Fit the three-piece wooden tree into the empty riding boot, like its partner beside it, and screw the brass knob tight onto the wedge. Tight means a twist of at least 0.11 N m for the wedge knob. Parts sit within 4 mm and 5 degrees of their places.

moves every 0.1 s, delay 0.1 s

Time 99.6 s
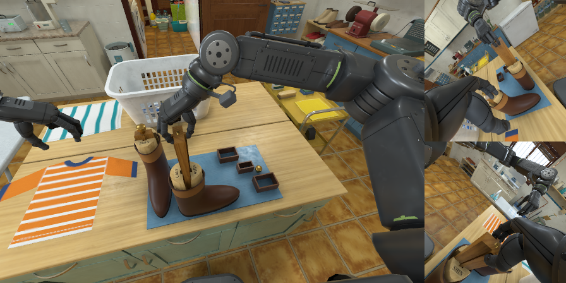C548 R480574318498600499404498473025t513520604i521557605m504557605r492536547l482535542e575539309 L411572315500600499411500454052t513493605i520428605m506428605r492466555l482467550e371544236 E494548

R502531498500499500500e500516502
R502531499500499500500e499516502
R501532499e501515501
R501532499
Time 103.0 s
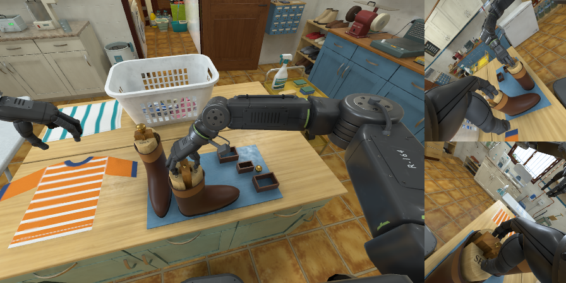C548 R480606318499600499404498471047t513510605i520569605m505569605r492534555l482533549e574555310 L411572315500600499411500454052t513493605i520428605m506428605r492466555l482467550e371544237 E494548

R501487499
R501482498
R501477498
R501470498
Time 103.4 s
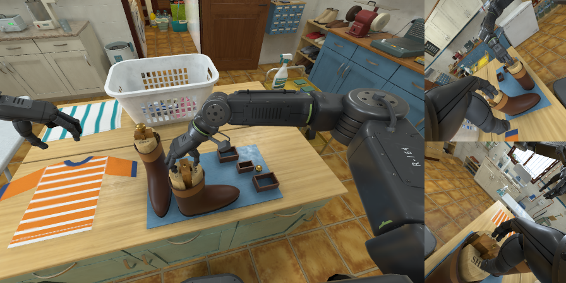C548 R480601318499600499404498471047t513510605i520569605m505569605r492534555l482533550e575551310 L411571315500600499411500454052t513493605i520428605m506428605r492466555l482467550e371543237 E494548

R501465499501500499500
R501467499
R501474499501500499500
R501484499e498488500
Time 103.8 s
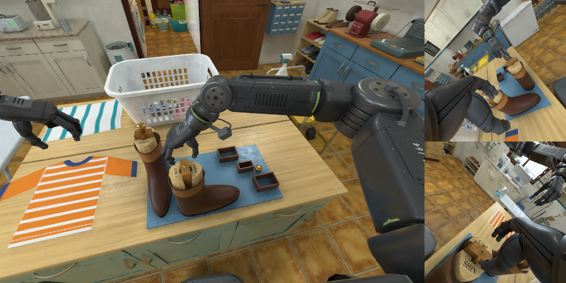C548 R480590318500600500404500471047t513510605i520569605m505569605r492534555l482533550e574546310 L411571315500600499411500454052t513493605i520428605m506428605r492466555l482467550e371543237 E494548

Re499492500
hold
hold
hold
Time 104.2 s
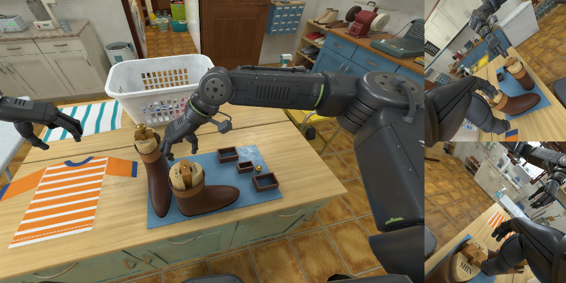C548 R480588318500600500404500471047t513510605i520569605m505569605r492534555l482533550e574544310 L411572315500600499411500454052t513493605i520428605m506428605r492466555l482467550e371544237 E494548

hold
Rt500498500i499503501m500496499
Rt500492500i497509501m499485491
Rt500485500i495515500m499473477
Rt500483498i495516498m500473467
